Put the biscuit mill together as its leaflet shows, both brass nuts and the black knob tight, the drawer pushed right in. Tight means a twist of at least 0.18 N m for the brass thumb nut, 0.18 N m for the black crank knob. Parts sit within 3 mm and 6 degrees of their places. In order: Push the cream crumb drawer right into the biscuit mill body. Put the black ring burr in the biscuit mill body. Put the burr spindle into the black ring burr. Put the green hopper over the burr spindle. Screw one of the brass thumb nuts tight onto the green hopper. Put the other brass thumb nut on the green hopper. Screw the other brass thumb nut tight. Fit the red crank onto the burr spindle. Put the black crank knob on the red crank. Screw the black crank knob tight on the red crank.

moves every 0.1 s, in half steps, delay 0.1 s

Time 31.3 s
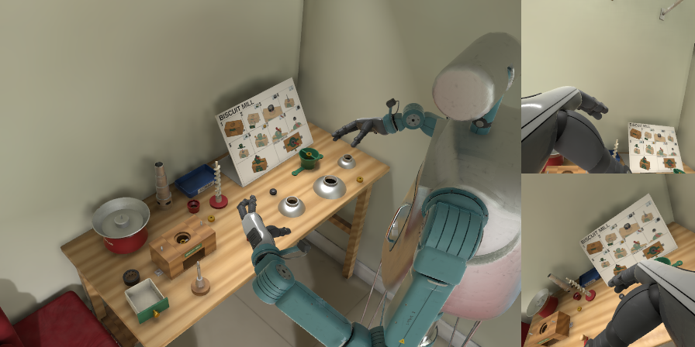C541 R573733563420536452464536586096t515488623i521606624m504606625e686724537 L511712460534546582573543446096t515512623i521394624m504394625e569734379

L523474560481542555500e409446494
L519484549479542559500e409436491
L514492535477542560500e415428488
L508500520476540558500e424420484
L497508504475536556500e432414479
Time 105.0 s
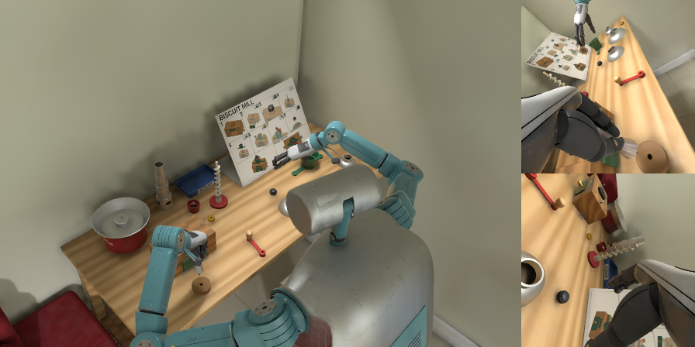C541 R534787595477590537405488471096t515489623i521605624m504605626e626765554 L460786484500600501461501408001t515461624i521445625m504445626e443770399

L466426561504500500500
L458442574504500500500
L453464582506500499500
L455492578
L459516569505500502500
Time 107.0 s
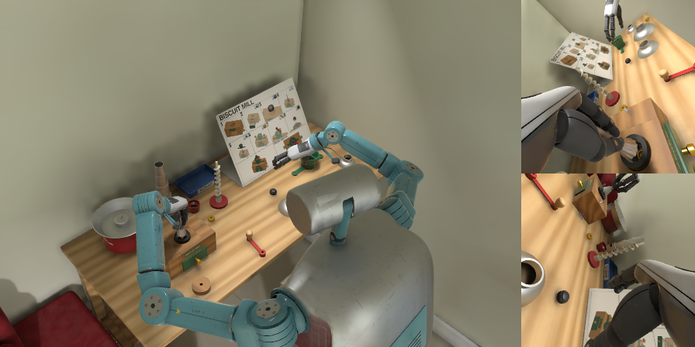C541 R534787595477590537405488471096t515489623i521605624m504605626e626765554 L443782513502600508461508408001t515461624i521445625m504445625e445765426

L500512500
L500506500
L500502500
hold
hold
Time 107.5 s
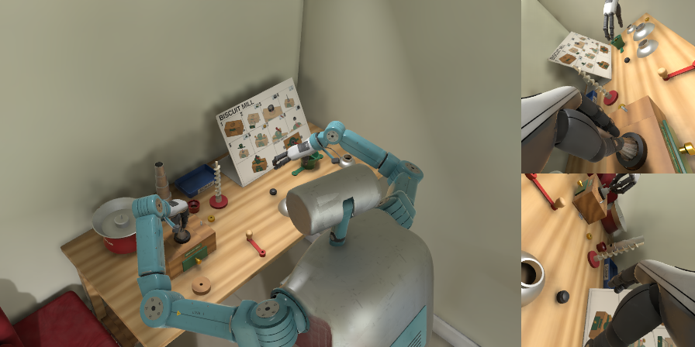C541 R534787595477590537405488471096t515489623i521605624m504605626e626765554 L443784513503600508461509408001t515461624i521445625m504445625e446766425

hold
L502504499
L502508499
L500516500
L500520500
L500520500
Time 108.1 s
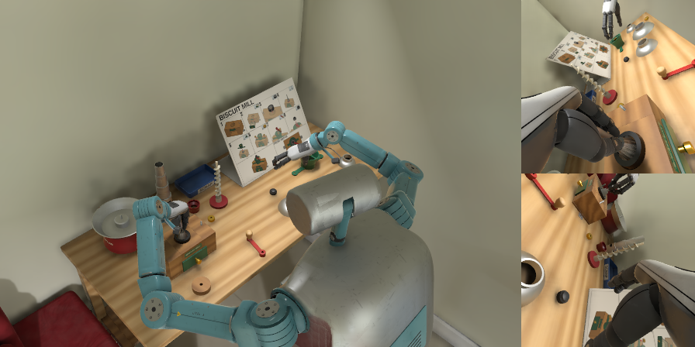C541 R534787595477590537405488471096t515489623i521605624m504605626e626765554 L443786513503600508461509408001t515461624i521445625m504445625e446767425

L500512500
hold
hold
L500500500t500495499m500505498
hold
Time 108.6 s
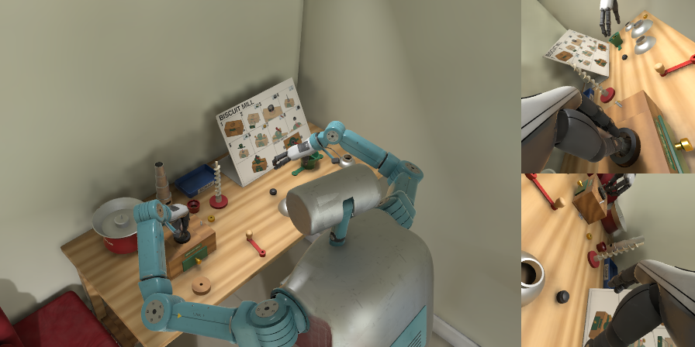C541 R534787595477590537405488471096t515489623i521605624m504605626e626765554 L443789513503600508461509408001t515461624i521445625m504445625e446769425

hold
R506500511 Lt500497499i500501499m500502499
R510502524502500499500 Lt500500499i500499500m500499500
R521502543501502497500 Lt500501500m500498500
R531504563502504495500 L500498500t500501500i500498500m500498500
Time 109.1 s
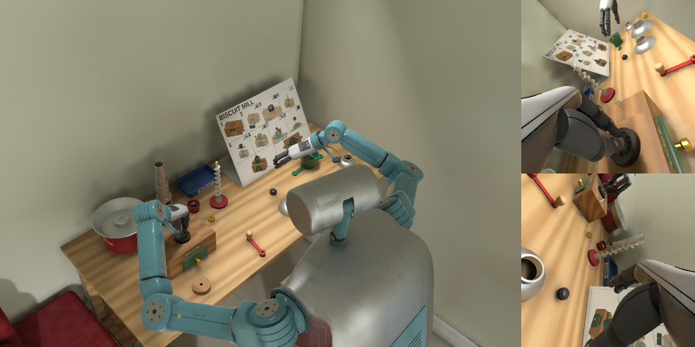C541 R535787597478590537405488471096t515489623i521605624m504605626e626765554 L443789513503600508461509408002t515462624i521445625m503445625e446769425

R540506585503506494500 L500490500t500502500i500498500m500497500
R546508600504506491500 L500478500t500503500i500497500m500497500
R550512607504506491500 L500460500t500508500i500492500m501491500
R550514603503506492500 L500446500t500513500i500487500m501487500
R543516590503506492500 L496436493501498502500i500488500
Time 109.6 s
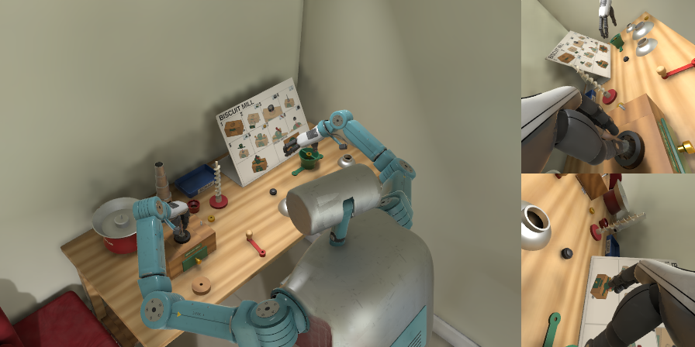C541 R546789620484591539403495474096t515489623i521605624m504606626e619764557 L443785513503600508461509408011t515466624i521441625m504440625e446767425

R536514576503506492500 L489432483502496504500t500501500i500499500m500501500
R526510554 L475436466504490507500t500502500i500498500m500499500e483468468
R517508532 L464446449507482510500t500504500i500497500m500496500
R507504514 L453462428514472513500
L443478413518462518500i500497500
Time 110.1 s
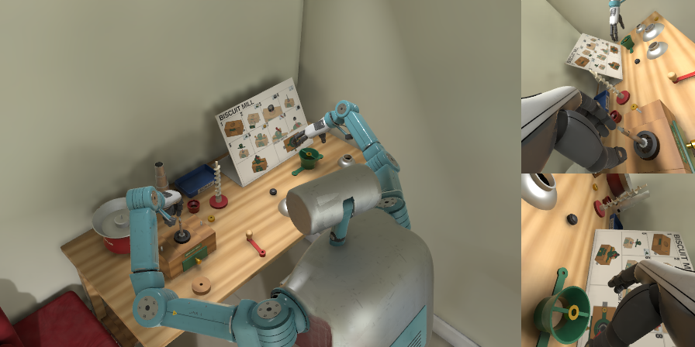C541 R555792637490591540403499477096t515489623i521605624m504606626e607759561 L438768507497599512467510406030t515476624i521430625m504431626e442759420

L436496405520452521500
L435508403522448520500
R501500502 L435524403522448516500
L437538407520448512500
L441552414515454508500
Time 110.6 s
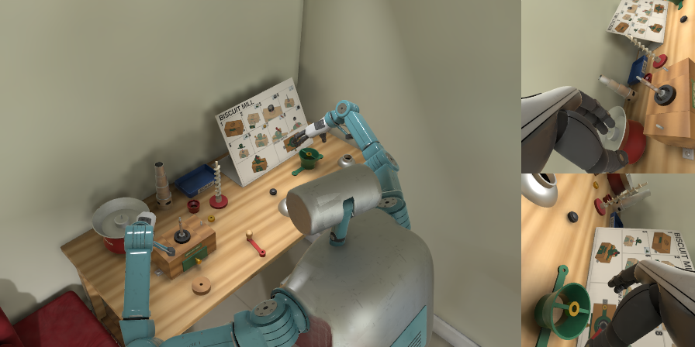C541 R555792637490591541403499478096t515489623i521605624m504606626e606759561 L419769481471593524510528405037t515479624i521427625m504427626e444764380

L446560422511462503500
L456560437505472502500
L465554451503480501500
L476540467502488499500
L485528481
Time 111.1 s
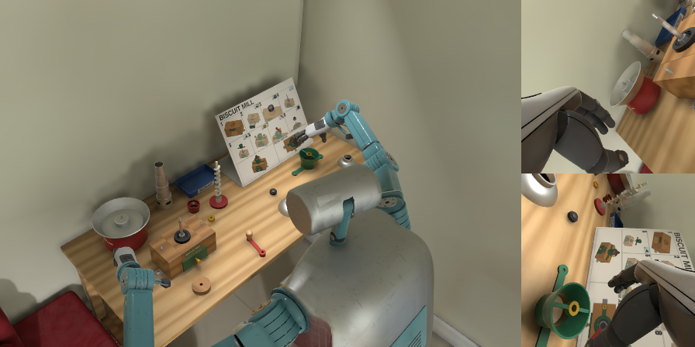C541 R555792637490591541403499478096t515489623i521605624m504606626e606759561 L407782465463590522534536413037t515479624i521427625m504427626e450763364

L493514490
hold
hold
hold
R498510496
